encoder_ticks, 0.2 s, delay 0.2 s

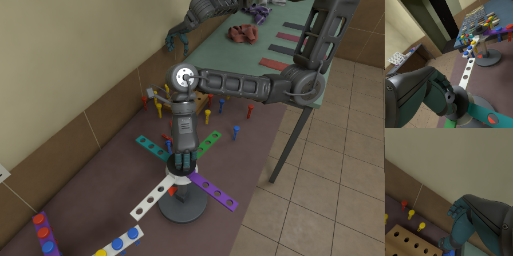R joints -30 12 -28 135 -41 -97 77, 282 -210 248, 0 0 -100, 57 -82 0, 60, tips 15 9 124, 21 84 125, 4 84 125, -12 85 122. L joints 10 13 -14 99 -22 -101 79, 508 322 249, 0 0 -100, -31 -95 0, 28, tips 15 -24 125, 24 -67 126, 7 -68 125, -10 -41 66. Torso joints 571. Base. Camera 661 676 797, -31 -60 -74, -90 45 2
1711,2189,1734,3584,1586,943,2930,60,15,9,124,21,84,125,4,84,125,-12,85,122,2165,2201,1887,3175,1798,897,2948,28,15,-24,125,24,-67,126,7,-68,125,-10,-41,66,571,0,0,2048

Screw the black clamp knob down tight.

1711,2189,1733,3583,1585,943,2931,60,15,9,124,21,84,125,4,85,125,-13,85,122,2125,2269,1877,3231,1881,988,2841,11,16,-43,119,23,-55,123,6,-60,122,-10,-41,60,572,0,0,2048
